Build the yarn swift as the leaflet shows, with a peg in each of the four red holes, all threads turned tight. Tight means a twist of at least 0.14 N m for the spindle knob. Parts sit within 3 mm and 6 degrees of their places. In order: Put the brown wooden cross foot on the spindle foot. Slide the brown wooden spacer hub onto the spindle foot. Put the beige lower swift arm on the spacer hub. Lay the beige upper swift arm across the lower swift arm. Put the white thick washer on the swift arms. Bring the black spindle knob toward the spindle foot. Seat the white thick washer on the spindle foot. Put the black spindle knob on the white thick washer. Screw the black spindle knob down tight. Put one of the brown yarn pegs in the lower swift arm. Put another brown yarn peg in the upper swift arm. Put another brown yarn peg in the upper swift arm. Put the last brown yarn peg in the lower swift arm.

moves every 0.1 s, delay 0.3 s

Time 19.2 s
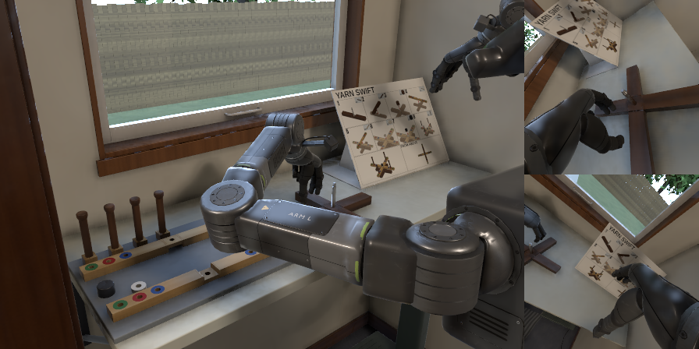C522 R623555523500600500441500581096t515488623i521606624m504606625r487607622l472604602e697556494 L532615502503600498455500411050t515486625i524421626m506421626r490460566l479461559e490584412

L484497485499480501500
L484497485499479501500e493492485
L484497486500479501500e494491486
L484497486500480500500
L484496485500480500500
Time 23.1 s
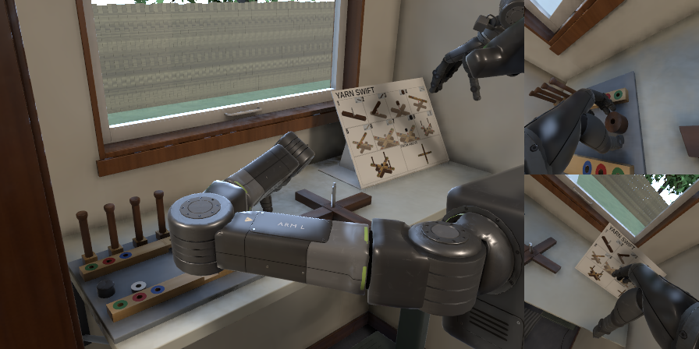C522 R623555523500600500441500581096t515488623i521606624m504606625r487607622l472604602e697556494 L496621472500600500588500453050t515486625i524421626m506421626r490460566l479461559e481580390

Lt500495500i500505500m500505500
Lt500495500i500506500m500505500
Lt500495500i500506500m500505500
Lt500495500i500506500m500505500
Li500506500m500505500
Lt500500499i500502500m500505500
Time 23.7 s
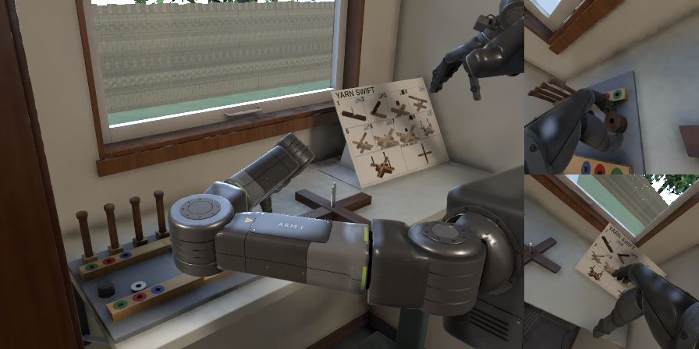C522 R623555523500600500441500581096t515488623i521606624m504606625r487607622l472604602e697556494 L496622472500600500588500453041t515481625i524426626m506425625r490460566l479461559e481580390

Lm500505500
Lm500506500
Lt500496500i499504499m500501499
Lt501489498i499507498m500503498r500500498l500499498
Lt501488499r500500497l501500497
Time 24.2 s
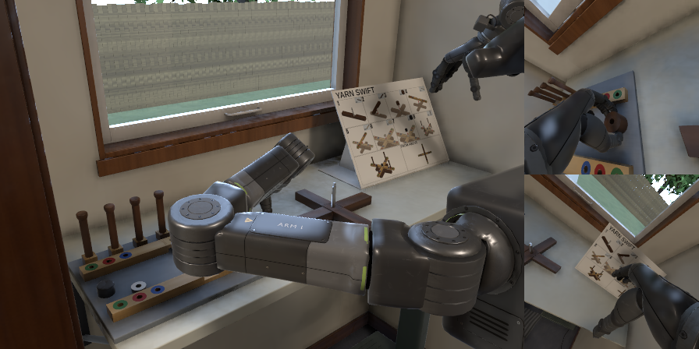C522 R623555523500600500441500581096t515488623i521606624m504606625r487607622l472604602e697556494 L496622472500600500588500453035t515481624i524430626m506432626r490460566l479461559e481580390

Lt501487498i499507499m500503499
Lt501486498i499508499m500504499r500500497l501500497
Lt501485497i499509498m500505498r500500497
Lt501484497i499511498m500507498l500500498
Lt502484496i499512497m500508498r499500497l500500498
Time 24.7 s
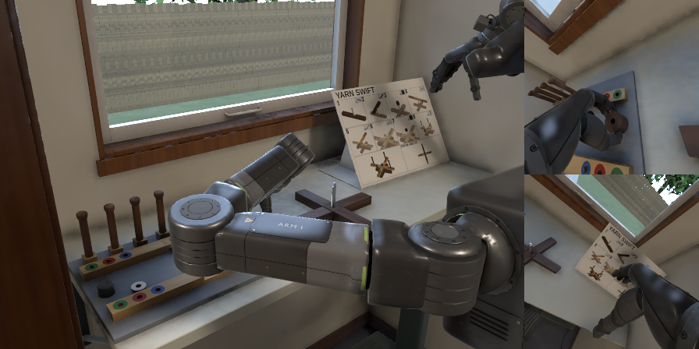C522 R623555523500600500441500581096t515488623i521606624m504606625r487607622l472604602e697556494 L496622472500600500588500453031t515478624i524431626m506434625r491460564l479461557e481580390

Lt502483496l500500498
L501492499t502482496r500500497l500499498
L502480500i498512497r500499497l500499498
L512472507t502481495
L529473516l500499499
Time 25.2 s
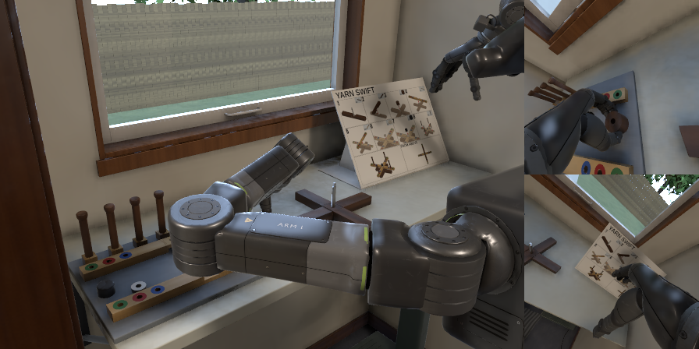C522 R623555523500600500441500581096t515488623i521606624m504606625r487607622l472604602e697556494 L496622472500600500588500453030t515478624i524432626m506435625r490460559l479461553e481580390

L543478524t502480495r500499499e517484544
L549480528i498513497m499508497l500499499e522473546
L548482528t503479494i498513496r500499499e526462542
L549481527t503478494i498514496m500509496r499499499e531459540
L548481526e535465539
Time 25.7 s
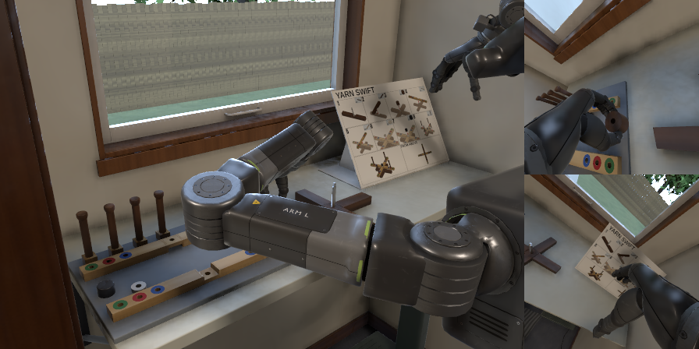C522 R623555523500600500441500581096t515488623i521606624m504606625r487607622l472604602e697556494 L508611479500600500588500453029t515477624i524432626m506435625r490459557l478459551e485575400

L548481527e538466537
L548482528e541473535
L547482527e542483535
L541484523e538490530
R499499498 L532487517
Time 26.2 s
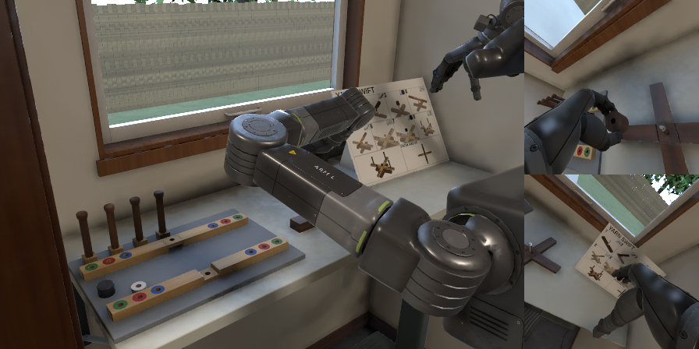C522 R623555523500600500441500581096t515488623i521606624m504606625r487607622l472604602e697556494 L532602493500600500588500453029t515477624i524432626m507435625r490458556l478459551e500557420

L520492510
hold
L501498500
hold
hold
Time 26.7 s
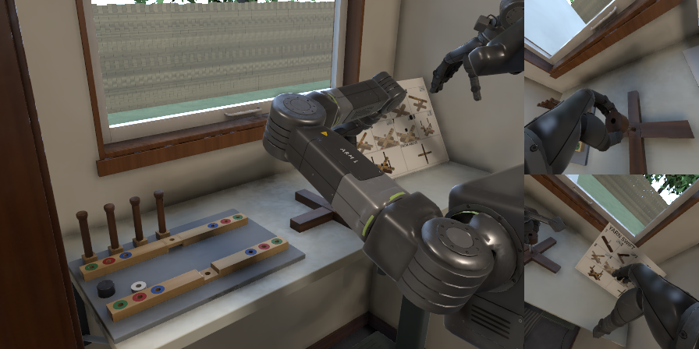C522 R623555523500600500441500581096t515488623i521606624m504606625r487607622l472604602e697556494 L548596503500600500588500453029t515477624i524432626m507435625r489458556l478459551e516552432

hold
hold
L497506497t502478494m499508497r500499500
L494513495
L494515495
L497511497
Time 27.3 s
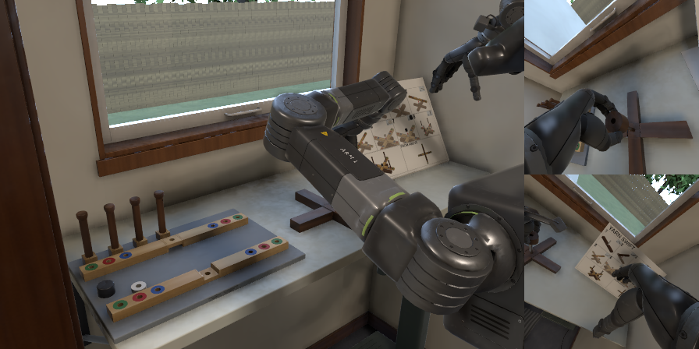C522 R623555523500600500441500581096t515488623i521606624m504606625r487607622l472604602e697556494 L548596503500600500588500453029t515477624i524432626m507435625r489458556l478459551e517552432

L499505498
L501502498
L501501498
L501503499
L500512500
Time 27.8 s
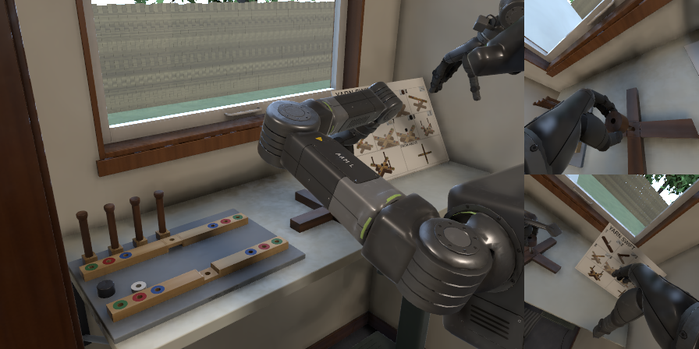C522 R623555523500600500441500581096t515488623i521606624m504606625r487607622l472604602e697556494 L547602502500600500588500453029t515477624i524432626m506435625r490457556l478459551e514555432

L499523499
L499531498e497514503
L499532498e499513504
L499526498
L499517499
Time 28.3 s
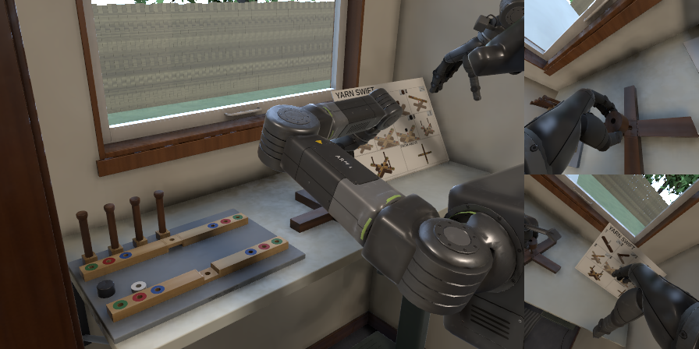C522 R623555523500600500441500581096t515488623i521606624m504606625r487607622l472604602e697556494 L547607502500600500588500453029t515477624i524432626m506435625r490457556l478459551e514557433

L499510498t501478494m500507498
hold
hold
Lt501483496i499511497m500505498
Lt500494499i500504499m500502499
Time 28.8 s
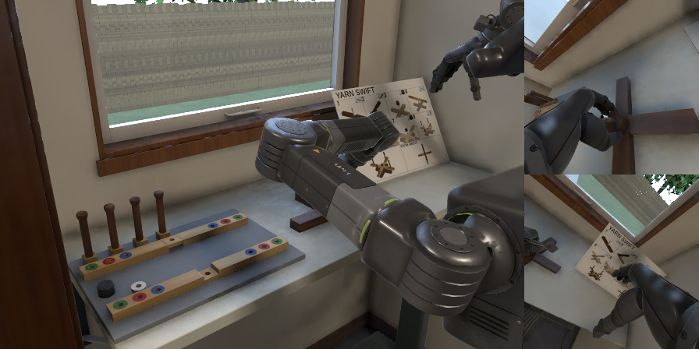C522 R623555523500600500441500581096t515488623i521606624m504606625r487607622l472604602e697556494 L547619502500600500588500453029t515477624i524432626m506435625r490457556l478459551e513563434

Lt500501500i500499500m500499500
Lt500501500i499498500m500499500
Lt500501500i499498500m500498500
L500499499t500502500i500498500m500497500
Lt500505500i500494500m500493500r500501501l500501501
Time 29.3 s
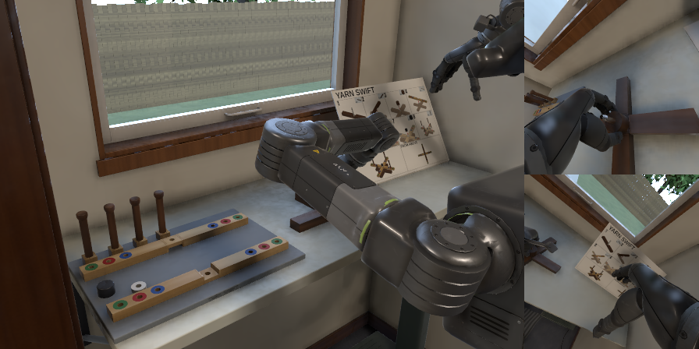C522 R623555523500600500441500581096t515488623i521606624m504606625r487607622l472604602e697556494 L547619502500600500588500453031t515479624i525431626m506434625r490457556l478459551e513563434

Lt500510500i500490500m500487500r500500503
Lt500507500r500502506l500501504
Lt500503500r500501504l501501504
Lt500499500r500503504l501501506
Lr500502504
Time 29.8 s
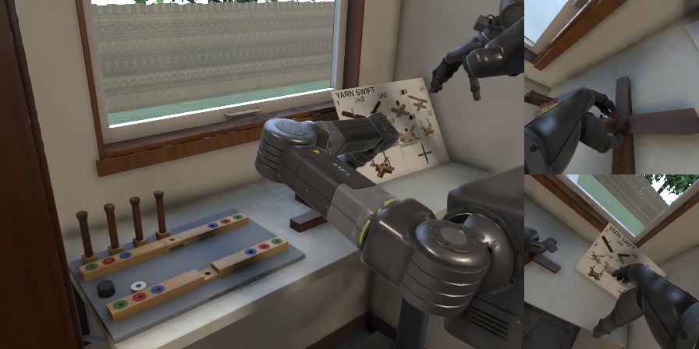C522 R623555523500600500441500581096t515488623i521606624m504606625r487607622l472604602e697556494 L547619502500600500588500453044t515484624i524424626m506427625r490458557l478459551e513563434

L500497499l500501504
L499485498l500500502
L496474496t500497500i500503499m500503500r500499502
L484471484500502500500i500502500m500501500r500499501
L472478471500504500500t501490499i499505499m500504499r500499499l501500499
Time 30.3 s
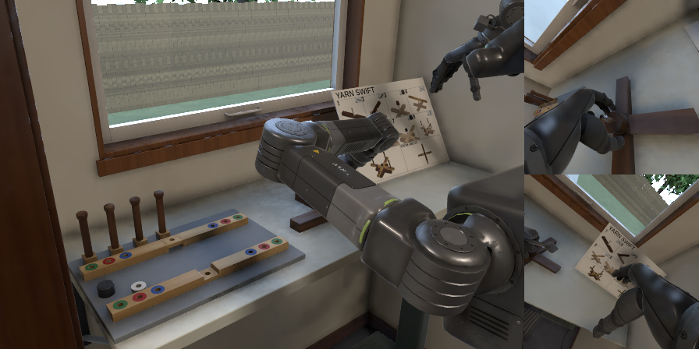C522 R623555523500600500441500581096t515488623i521606624m504606625r487607622l472604602e697556494 L547619502500600500588500453052t515487624i524419626m506420625r490461564l479461558e513563434

L462488461500506500500t500497500i500503500m500503500r500500501l501500500e461494460
L458497458500507500500t501493499i500504499m500504499r500500499e459497453
L457501456500507500500t500502500i500501500m500501500r500500501l500500501e460502448
L456502456499506500500e462506444
L457501457499506500500m500500501e467506441
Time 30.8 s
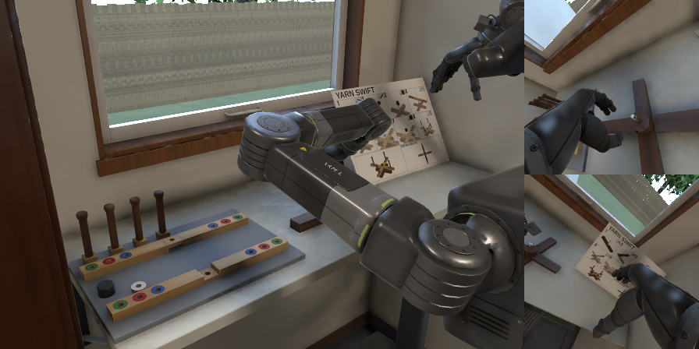C522 R623555523500600500441500581096t515488623i521606624m504606625r487607622l472604602e697556494 L538609493500600500586500449042t515480624i523424625m506423625r490460565l479461559e503558423

L457502457499507500500
L457501457500507500500
L457501456500507500500
L457502456500506500500
L457502457500506500500
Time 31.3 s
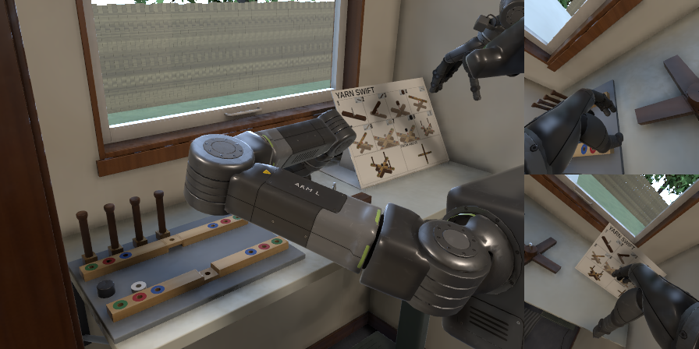C522 R623555523500600500441500581096t515488623i521606624m504606625r487607622l472604602e697556494 L516610472500600500580500439042t515482624i523425625m506425625r490460566l479461560e486560395

L457502457500507500500
L457501457500507500500
L458502457500507500500
L457501457500507500500
L458501458500506500500
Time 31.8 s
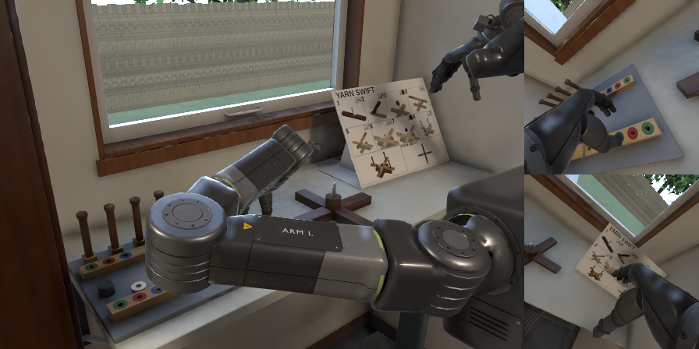C522 R623555522500600500441500581096t515488623i521606624m504606625r487607622l472604602e697556494 L495611451500600500572500431042t515482624i523425625m506425625r490460566l479461560e480570362

L459501459500506500500
L467501466500505500500
L477501476500504501500
L488500487
hold
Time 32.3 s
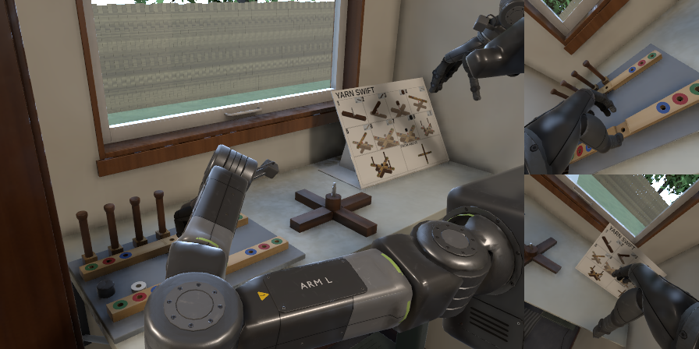C522 R623555522500600500441500581096t515488623i521606624m504606625r487607622l472604602e697556494 L474612431500600500564500423042t515482624i523425625m506425625r490460566l479461560e487579334

L500499500499500500500
hold
hold
L499507500
L498515500
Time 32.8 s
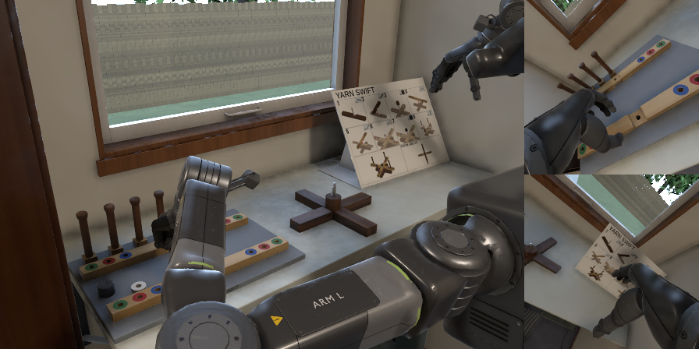C522 R623555522500600500441500581096t515488623i521606624m504606625r487607622l472604602e697556494 L468613424500600500561500421042t515482624i523425625m506425625r490460566l479461560e490581328

L498521499
L500522499
L501519499
L501514500
L501507500
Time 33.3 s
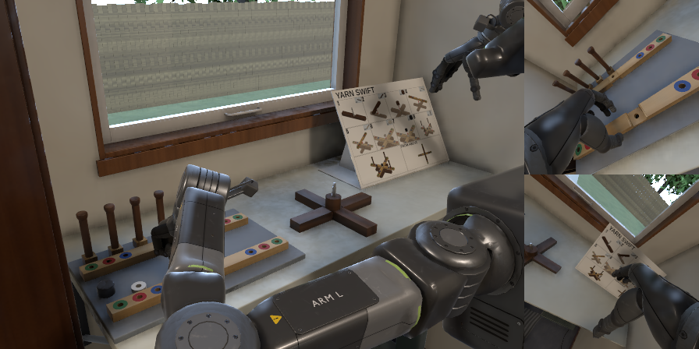C522 R623555522500600500441500581096t515488623i521606624m504606625r487607622l472604602e697556494 L467618424500600500561500421042t515482624i523425625m506425625r490460566l479461560e490581327

hold
hold
Lt500498500i500502500m500503500
Lt500495500i500504500m500505500
hold
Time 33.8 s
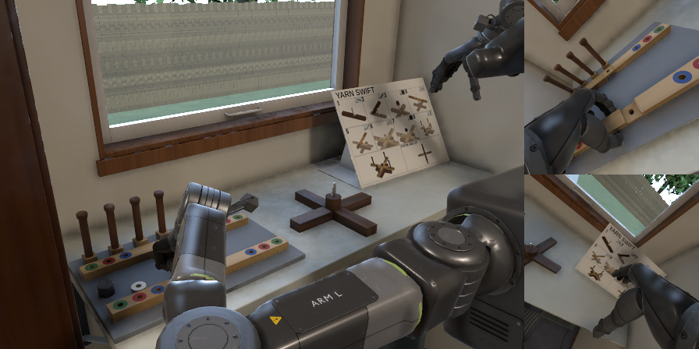C522 R623555522500600500441500581096t515488623i521606624m504606625r487607622l472604602e697556494 L467624424500600500561500421042t515482624i523425625m506425625r490460566l479461560e491581326

Lt500496500i500504500m500505500
Lt500497500i500504500m500505500
Lt500497500i500504500m500505500
Lt500497500i500504500m500500499
Lt500496500i500502500m500503499
Lt501483495i499508498m500510496r500500498l500500498
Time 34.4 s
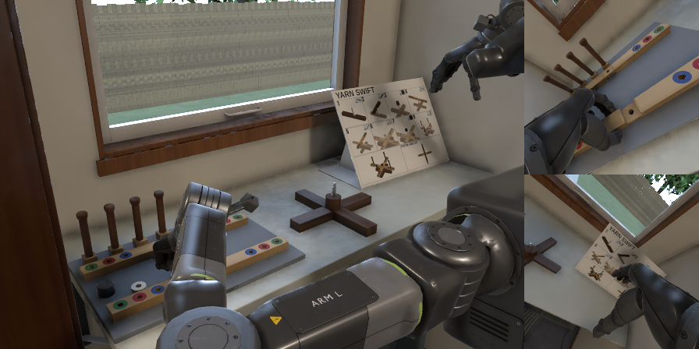C522 R623555522500600500441500581096t515488623i521606624m504606625r487607622l472604602e697556494 L467624424500600500561500421032t515477624i523430625m506430626r490460566l479461560e491581326

Lt503471490i498514496m500516494r500500497l501500497
Lt503467487i498516495m499517493
L500499500t503467487i498517494m499518493r500500497l501499497
Lr500500497
Ll500500498
Lr500500497l500500498
hold
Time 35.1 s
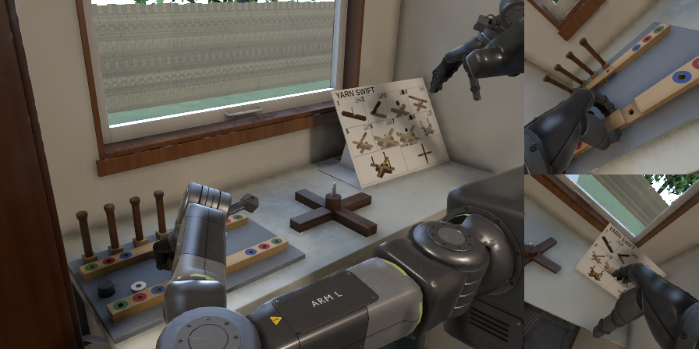C522 R623555522500600500441500581096t515488623i521606624m504606625r487607622l472604602e697556494 L467624424500600500561500421026t515473624i523432625m506432625r490460563l479461557e491581326

Lr500499497l500499498
hold
L500499501
Lr500499498l500499498
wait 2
L501486500r500498499
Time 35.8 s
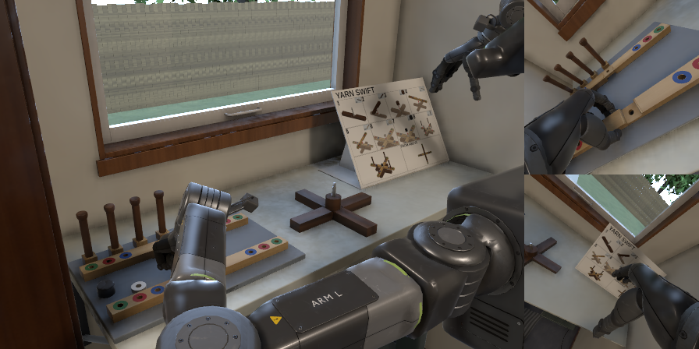C522 R623555522500600500441500581096t515488623i521606624m504606625r487607622l472604602e697556494 L467624424500600500561500421026t515474624i523433625m506433625r490459558l478459553e491581326

L502471501
L507457507
L516454515
L527463527501501499500
L536477537
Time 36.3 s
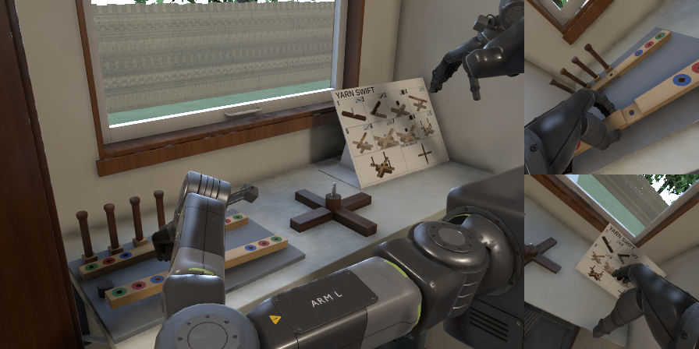C522 R623555522500600500441500581096t515488623i521606624m504606625r487607622l472604602e697556494 L468617425500600500561500421026t515474624i523433625m506433625r490457556l478458551e490581327

L542488542
L543492543500500499500e484484549
L544492543e487482551
L544492542501500499500e491482553
L543492541e495483555
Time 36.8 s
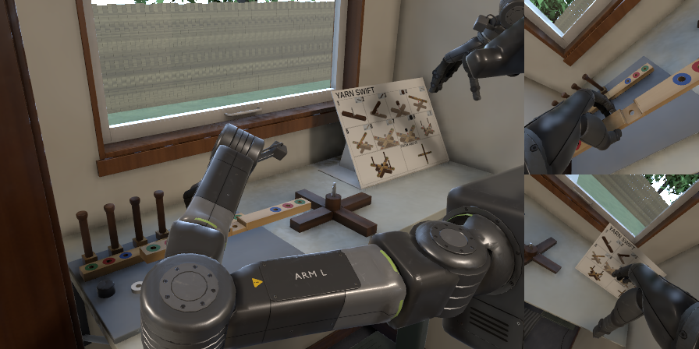C522 R623555522500600500441500581096t515488623i521606624m504606625r487607622l472604602e697556494 L482604440501600500560500420026t515474624i523433625m506433625r490457556l478458551e483576342

L543492542501500499500e499482557
L542491542501500499500
L542492541
L542492541501501499500
L543492541
